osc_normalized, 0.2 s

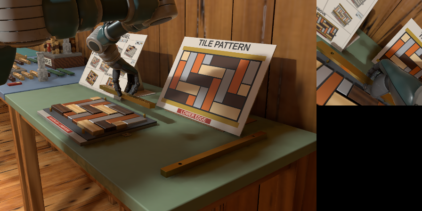R 594 -24 928, -6 2 -100, 92 -40 -6, 17, tips 16 31 124, 20 62 126, 4 62 125, -13 61 122, -28 59 109. Base. Camera -379 -698 1232, 84 46 -29, 47 -88 -2

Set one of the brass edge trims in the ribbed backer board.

[0.001, 0.030, -0.064, 0.005, 0.002, 0.001, 0.96, -0.007, 0.000, 0.000, 0.000, 0.000, 0.000, 0.004, -0.003, -0.006, 0.000, 0.000, 0.000, 0.000, 0.000, 0.000, 0.000, 0.000, 0.000]
